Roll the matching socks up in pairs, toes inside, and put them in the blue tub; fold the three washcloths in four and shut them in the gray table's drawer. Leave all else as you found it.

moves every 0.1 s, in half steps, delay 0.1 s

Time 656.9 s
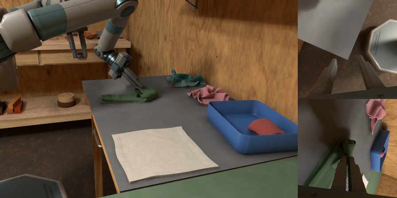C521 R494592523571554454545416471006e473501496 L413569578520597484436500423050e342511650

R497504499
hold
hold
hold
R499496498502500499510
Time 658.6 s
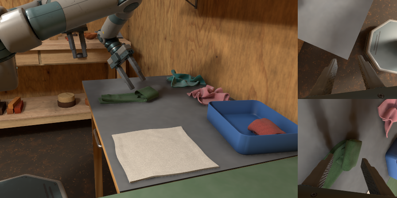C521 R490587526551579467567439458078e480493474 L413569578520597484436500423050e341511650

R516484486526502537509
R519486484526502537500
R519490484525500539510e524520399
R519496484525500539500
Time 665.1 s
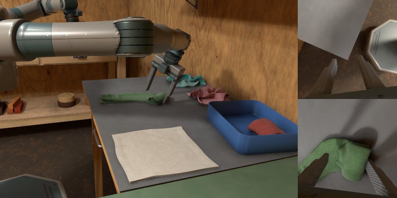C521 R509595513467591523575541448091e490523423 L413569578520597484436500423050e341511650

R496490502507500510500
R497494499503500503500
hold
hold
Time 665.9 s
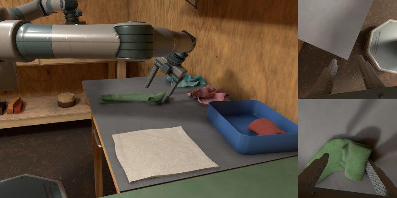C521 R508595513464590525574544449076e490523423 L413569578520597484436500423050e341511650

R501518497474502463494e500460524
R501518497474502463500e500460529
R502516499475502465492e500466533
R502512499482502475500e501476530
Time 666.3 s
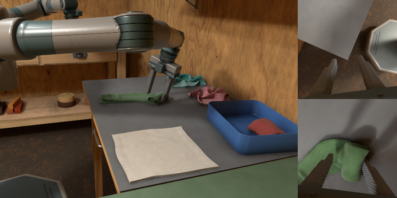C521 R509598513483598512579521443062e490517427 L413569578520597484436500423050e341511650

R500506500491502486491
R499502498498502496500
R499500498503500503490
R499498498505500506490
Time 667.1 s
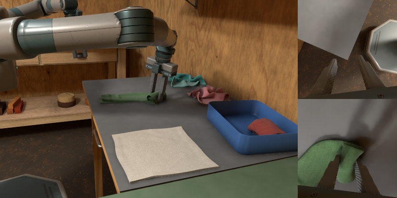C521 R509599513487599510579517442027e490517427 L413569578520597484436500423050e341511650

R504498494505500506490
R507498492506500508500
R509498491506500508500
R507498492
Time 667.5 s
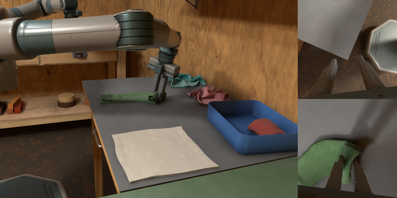C521 R510599512482598513579522442018e490519425 L413569578520597484436500423050e341511650

hold
hold
hold
R497494499492500488500
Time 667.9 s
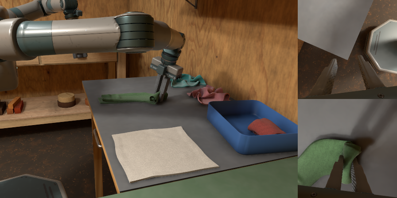C521 R511599511480597514578524443018e489519425 L413569578520597484436500423050e341511650

R496492502483500477500
R495488503477500469500
R493488503475500465500
R495488503475500465500
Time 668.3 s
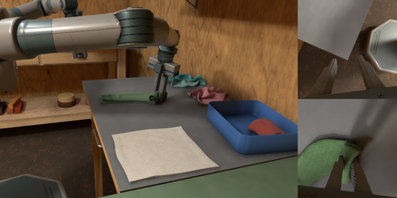C521 R511598511492599506580510441018e489514429 L413569578520597484436500423050e341511650

R495490503475500465500
R495492503475500465500e496458563
R495494503474500463500
R495494503474500463500
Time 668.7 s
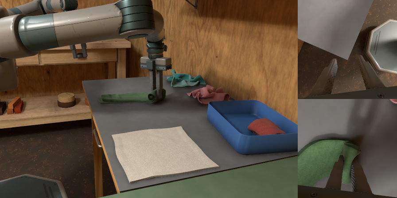C521 R510597512511599492580486441018e489507438 L413569578520597484436500423050e342511650

R495494503474500463500
R495496503475500465500
R494496501473500466500
R494496501473500466500
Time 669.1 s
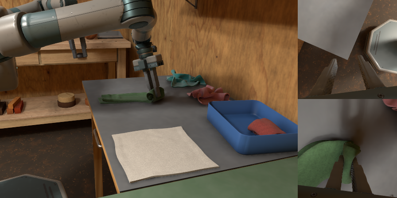C521 R509597513531592478574462445018e488503450 L413569578520597484436500423050e342511650

R493494503474500463500
R493494503474500463500
R491492504476500467507
R486494509487500482500
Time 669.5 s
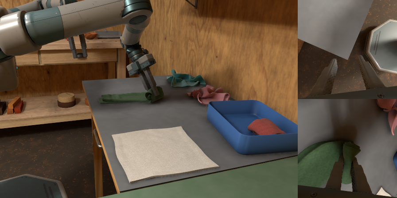C521 R508596513548580465565440452018e485501464 L413569578520597484436500423050e342511650

R481496511500500500515
R477498513512500516500
R474498514520500528523
R474498516524500533500
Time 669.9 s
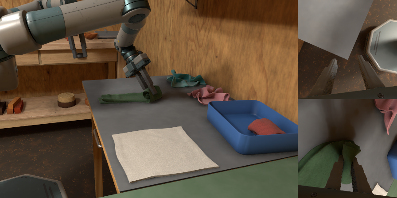C521 R506596515549580464564440453040e485501464 L413569578520597484436500423050e341511650

R473498517525500535509e511504442
R474496516525500535500
R474496516527500534509
R474496516528500536500
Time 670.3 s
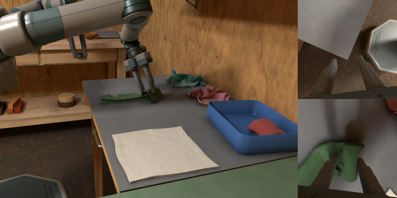C521 R501595518532592476574460446058e487502454 L413569578520597484436500423050e341511650

R476496515528500536509
R480496514526500537500
R481496511524500533500
R486496509518500525500
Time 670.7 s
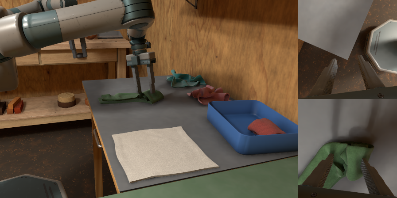C521 R498595521513599490580484442067e489506444 L413569578520597484436500423050e341511650

R491496504
hold
hold
hold
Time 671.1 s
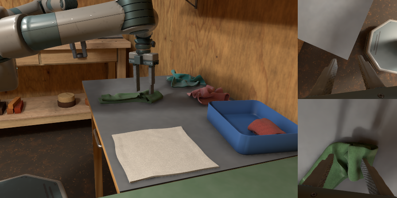C521 R497595522505600496580494441067e489508441 L413569578520597484436500423050e341511650

R496496502506500508505
R495494503512500516509
R493490503517500523500
R491488504520500524505
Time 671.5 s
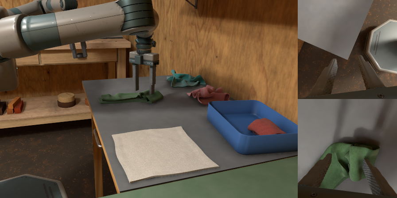C521 R496594522499600500581500441076e489510438 L413569578520597484436500423050e341511650

R489486505520500524500
R487488506518500525506
R486486509519500527500
R485486509519498527509
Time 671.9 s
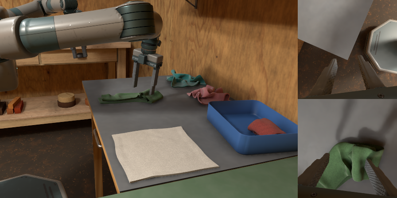C521 R495593523486598510579518442087e490514433 L413569578520597484436500423050e341511650

R477484513518496525500
R470482516517492523504
R463484519514490520500e503518501
R460488519509488515500e502510510
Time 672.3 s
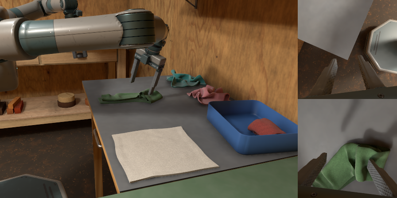C521 R491590526472594519577534447100e490518430 L413569578520597484436500423050e341511650

R460494519507488510500
R461500516503488505500
R472500511
hold
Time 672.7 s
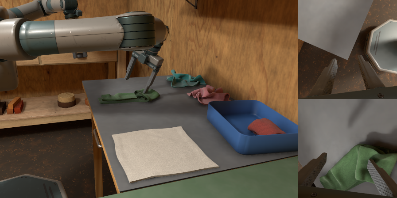C521 R485590529465592520579540453100e490519432 L413569578520597484436500423050e341511650

hold
hold
R497498499
hold
R499490498498500496500
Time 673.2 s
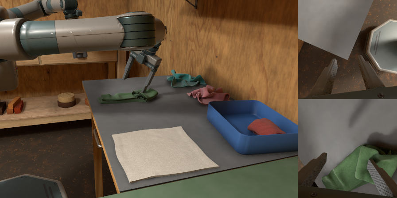C521 R484590529465591520579540454100e491519433 L413569578520597484436500423050e341511650

R502476495496500491500
R507464492492500484500
R511460490488500479500
R516466488486500475505
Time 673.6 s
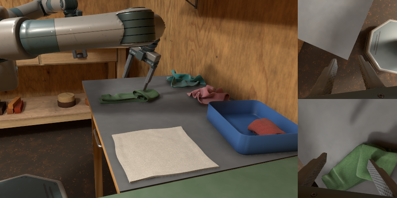C521 R485585528471594517581533452100e490514433 L413569578520597484436500423050e341511650

R521476488486502474500
R526488484486502474507
R532498479486502475500
R540510473485500478506
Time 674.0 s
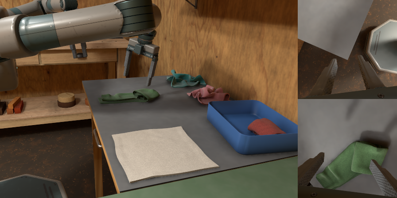C521 R489583526485599509585517450112e489508436 L413569578520597484436500423050e341511650

R547520467486500480500
R543524469490500483500
hold
hold
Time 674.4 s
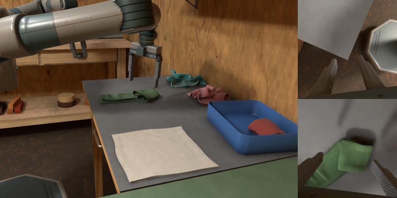C521 R496586522495600503586506449118e489507436 L413569578520597484436500423050e341511650

hold
R499498498
hold
R501502497
R506520495501504502500
R511540490503506505500e505524496
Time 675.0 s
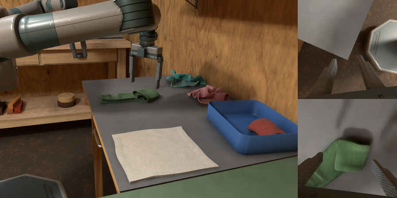C521 R496587521496600503586505449118e489508435 L413569578520597484436500423050e341511650

R511554490503506505500
R509554491503504505490
R506544495503502503500
R503530497503500503489
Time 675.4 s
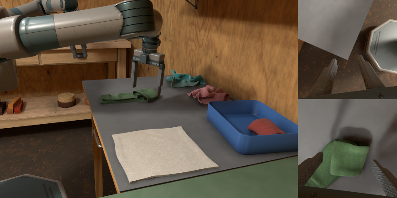C521 R498595520493600504584508446108e490513434 L413569578520597484436500423050e341511650

R499516498
R497506499501498502492
R496500502501496502500
R496498502501496502490
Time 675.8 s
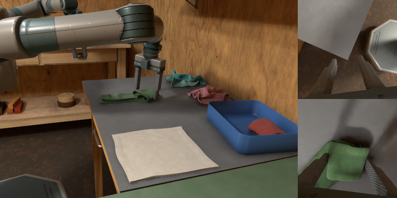C521 R498598520491599505584510447091e490514434 L413569578520597484436500423050e341511650

R496498502501496502500
R496498502501496502490
R496496502500496500490
R496496502500494500492
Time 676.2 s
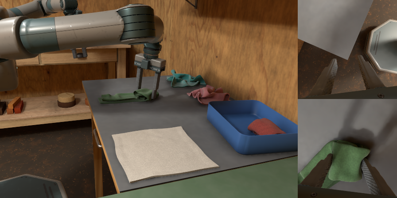C521 R498598521490599505585511449071e490515434 L413569578520597484436500423050e341511650

R498496501502494499500
R498496501502494499490
R497496499500494500490
R497496499500492500492
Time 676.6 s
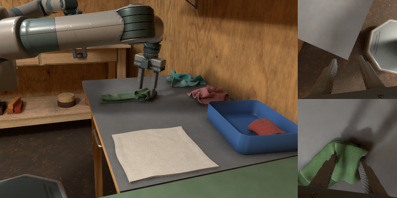C521 R498598521490599506587511452053e490515434 L413569578520597484436500423050e341511650

R498496501500492500500
R498496501500494500500
R498498501500496500500
hold
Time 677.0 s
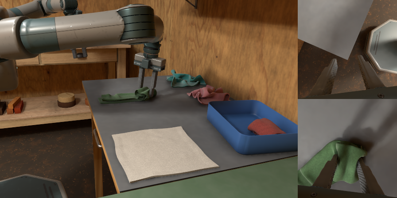C521 R498597521490599505589511455046e490515435 L413569578520597484436500423050e341511650

hold
hold
R499498498498498496492
R499496498497496495490
R499496498497496493490
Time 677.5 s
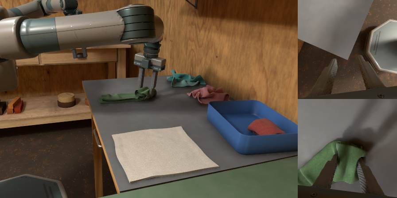C521 R498597521491599504589510456035e490514435 L413569578520597484436500423050e341511650

R499496498497496493490
R497498499497492493500
R497498499498488492497
R496498502498480490500
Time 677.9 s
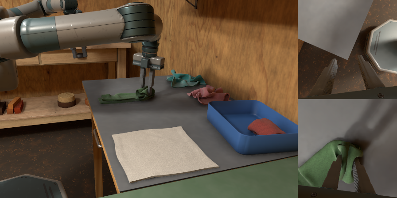C521 R498597521495600502591506459023e490513437 L413569578520597484436500423050e341511650

R496496502497476488500
R495496504496472486500
R494494505496470486500
R494494505498468486500
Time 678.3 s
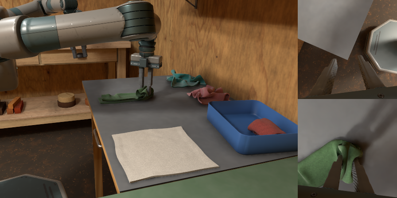C521 R497597522501600500596499472023e490512438 L413569578520597484436500423050e341511650

R493494503498468486500e498484514
R492496502498468486500
R494496501497470484500
R493498499499470483500
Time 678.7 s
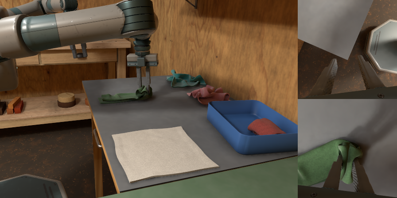C521 R496596522509600500599491490023e489509440 L413569578520597484436500423050e341511650

R493498499501470482500
R493496499502472481500
R493496499502472481500
R492496497502472481500
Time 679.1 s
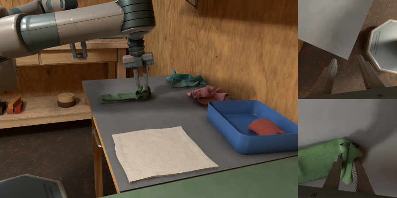C521 R496596522519598502598481506023e489508439 L413569578520597484436500423050e341511650

R491498495502472481500
R491498495502472481500
R491498495502472481500
R494496496
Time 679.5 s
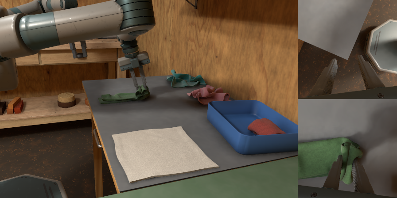C521 R495596522529595507593470521023e489508437 L413569578520597484436500423050e341511650

R495496498501488493500
R497498499501496497500
hold
hold
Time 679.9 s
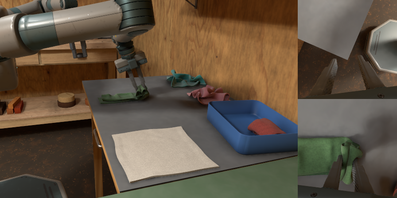C521 R494596522533594510590466527023e489508436 L413569578520597484436500423050e341511650

R499498498
hold
hold
R501496497
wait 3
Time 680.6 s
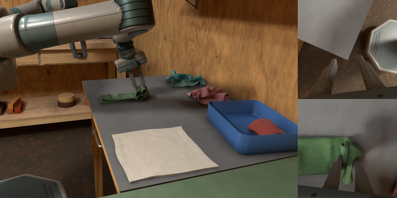C521 R494595522533594510590466527023e489507435 L413569578520597484436500423050e341511650

R488496499502500490500
R479494499505500482506
R474492497505500482500
R476492496502500490511e499490507
R480494494499500507500
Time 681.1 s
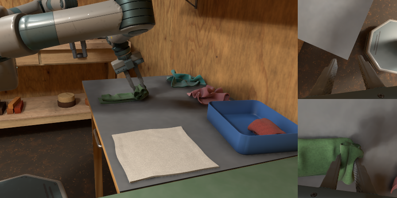C521 R491595522540591512587458526040e489507437 L413569578520597484436500423050e341511650

R480496494494500520511
R480496494491500528500
R480496494490500531511
R478494495492500530500
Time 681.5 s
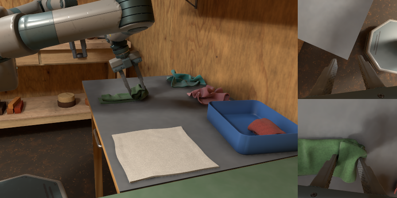C521 R488594521531595509591468528062e488506436 L413569578520597484436500423050e341511650

R477494493493500528511
R474494492493500528500
R472494491492500526511
R470492492492500526500
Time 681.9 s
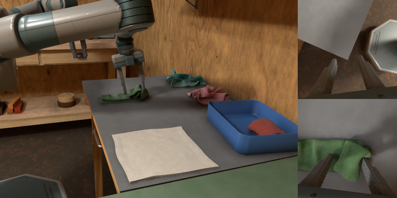C521 R485594520515599504595484528084e489506435 L413569578520597484436500423050e341511650

R470492492493500523500
R478494495
R488496497498500510500
hold
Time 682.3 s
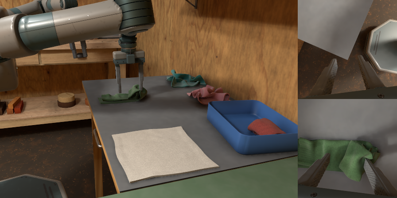C521 R481593519503600501596497529084e489507436 L413569578520597484436500423050e341511650

hold
hold
R489492496498500510505e499494507
R480486494493500519510e501498511
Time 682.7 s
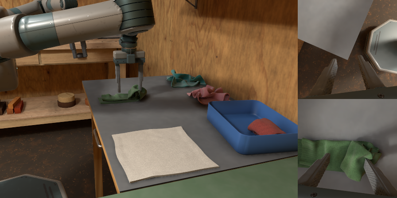C521 R480593519502600501596498529087e489507436 L413569578520597484436500423050e341511650

R472482493491500528500e501502513
R468480493490500531500e503512512
R468482493491500533500e503512512
R466482489491500533506e504516514
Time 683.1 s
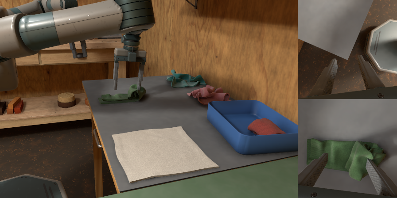C521 R476590518487599496595514529094e489508437 L413569578520597484436500423050e341511650

R465484490491500533500
R463486486490500531500
R460490485491500528500
R459494484493500523500
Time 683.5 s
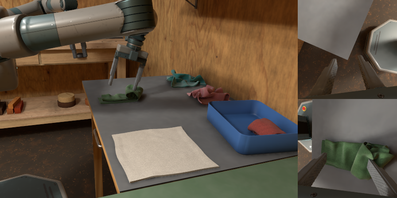C521 R471588516469595491591532527100e490510439 L413569578520597484436500423050e341511650

R467496487496500515500
R481498491497500508500
hold
R497498499
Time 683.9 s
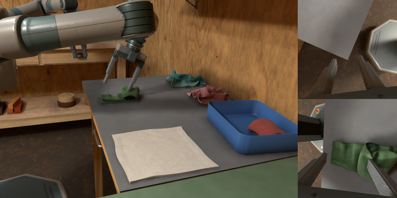C521 R466587515461591488588540526100e490512438 L413569578520597484436500423050e341511650

hold
hold
hold
R485500492
R472502487
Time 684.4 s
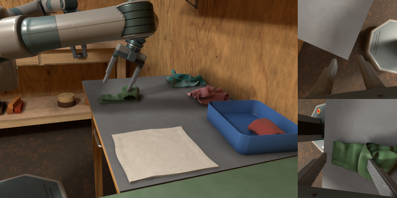C521 R466587515461591488587541526100e490512439 L413569578520597484436500423050e341511650

R472496487
R481486491
R496472500502500499500
R506462504501500497500
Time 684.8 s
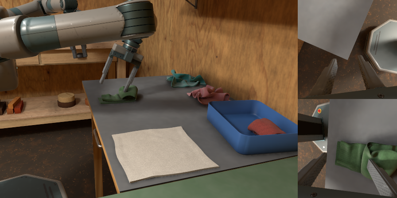C521 R462587513461591488588541526100e490511437 L413569578520597484436500423050e341511650

R518460511502500495500
R529468515501500493500
R538484520503500492500
R541496521503500492500
